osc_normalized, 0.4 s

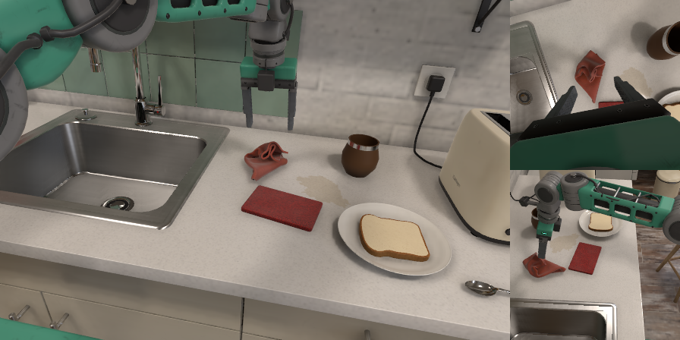R 690 -214 132, 20 -7 -98, -2 -100 6, 83. Camera -33 -292 418, 86 12 -50, 17 -98 6

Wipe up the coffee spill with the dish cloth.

[-0.064, 0.024, 0.083, 0.000, 0.000, 0.000, -0.59]
